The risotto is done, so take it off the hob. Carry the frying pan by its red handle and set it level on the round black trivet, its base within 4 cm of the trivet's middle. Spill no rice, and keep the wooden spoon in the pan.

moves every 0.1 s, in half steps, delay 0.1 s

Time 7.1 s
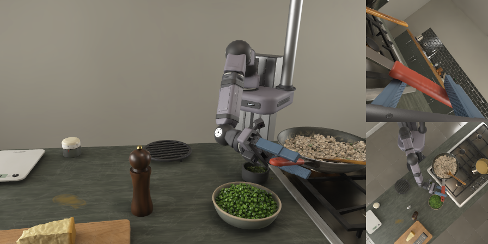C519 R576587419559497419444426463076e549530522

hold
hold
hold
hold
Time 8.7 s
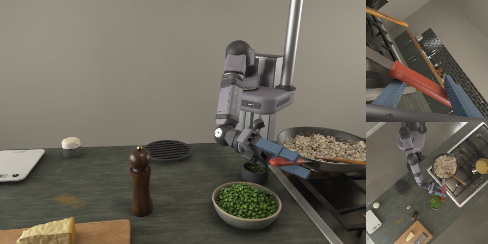C519 R576587419559496419444426463075e549530522

hold
hold
hold
hold
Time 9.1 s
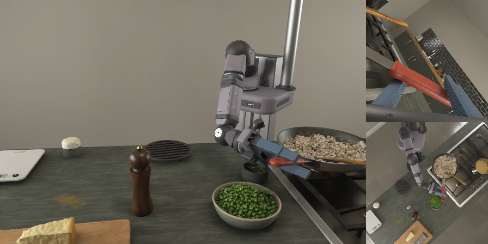C519 R576587419559496419444426463075e549530522

hold
hold
hold
hold
hold
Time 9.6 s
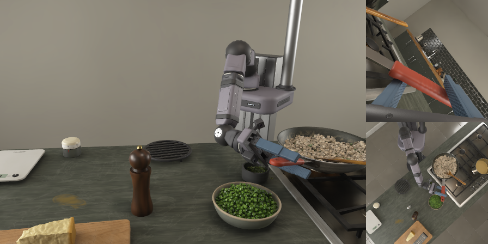C519 R576587419559496419444426463075e549530522

hold
hold
hold
hold
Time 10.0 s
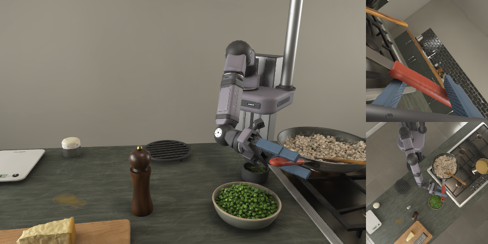C519 R576587419559496419444426463075e549530522

hold
hold
hold
hold
hold
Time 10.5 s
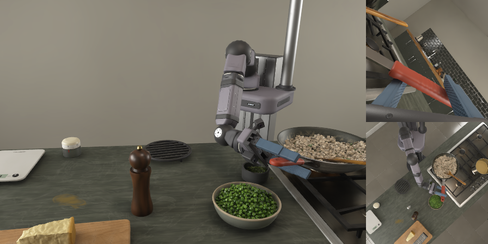C519 R576587419559496419444426463075e549530522

hold
hold
hold
hold
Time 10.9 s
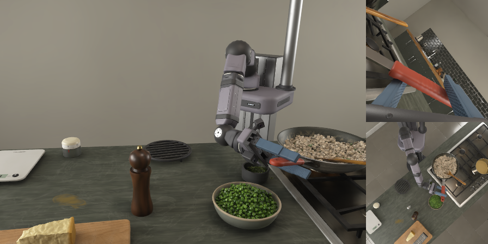C519 R576587419559496419444426463075e549530522

hold
hold
hold
hold
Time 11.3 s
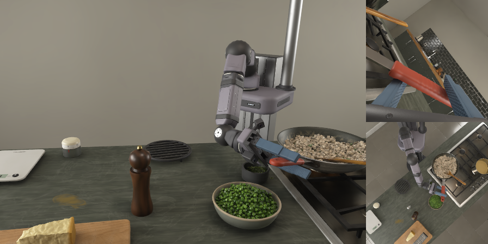C519 R576587419559496419444426463075e549530522

hold
hold
hold
hold
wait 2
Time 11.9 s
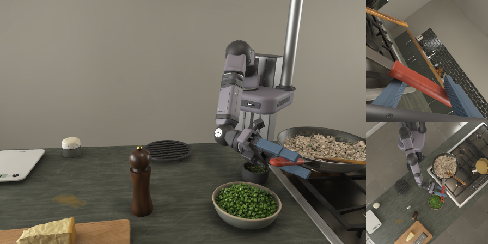C519 R576587419559496419444426463075e549530522

hold
hold
hold
hold
hold
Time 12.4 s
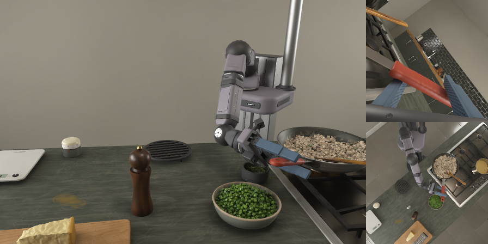C519 R576587419559496419444426463075e549530522

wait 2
R501488502522500480500
R501476502522498475500
R500460500522498472500
R497446499526500470500
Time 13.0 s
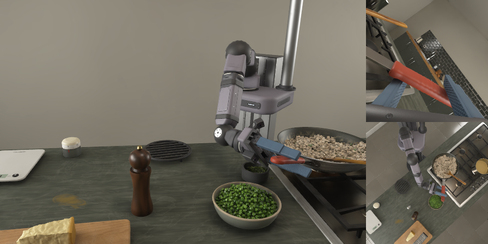C519 R577585419560495420445425463075e549530522

R496436501
R498440504
R501454504
R498464501
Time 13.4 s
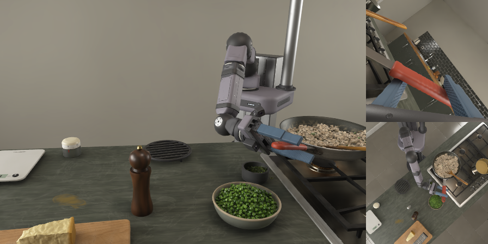C519 R577574419560493420443426463075e550524524

R497478499
R498486501
hold
hold
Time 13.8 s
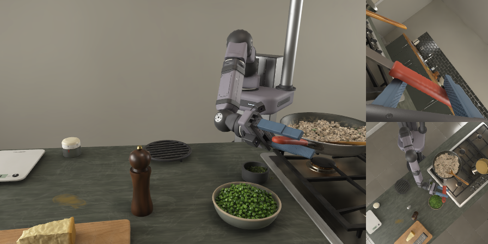C519 R577572418560493420443427464075e550521525

hold
hold
hold
hold
